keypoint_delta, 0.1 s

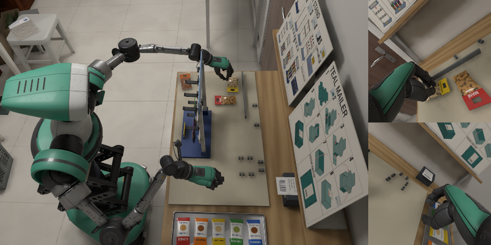R 23 1139 512, 25 97 -1, 97 -25 -6, 30, tips 15 24 125, 23 69 125, 7 69 125, -10 40 66, -21 39 59. L 123 1181 1095, 25 97 -3, -97 25 1, 0, tips 15 -38 124, 23 -51 125, 6 -57 125, -10 -40 66, -21 -39 60. Base. Camera 2079, -6 82 57, 100 7 0

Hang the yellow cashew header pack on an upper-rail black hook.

R500500500504499500496502500t500500500i500500500m500499501r500500500l500500500 L500500500478506500522495500t500513500i501483500m500489500r500500500l501500500
